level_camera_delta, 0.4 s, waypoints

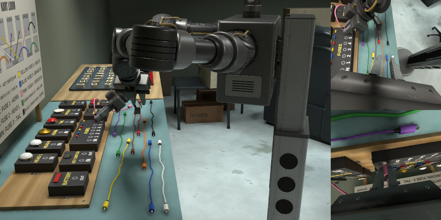R -266 473 1422, -76 64 -14, 19 0 -98, 12. L -93 356 1246, 13 76 63, 98 0 -20, 23. Base. Camera 536, 0 30 95, 100 1 0

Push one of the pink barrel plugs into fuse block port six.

R501499500500500500515 L500500500 B500500500
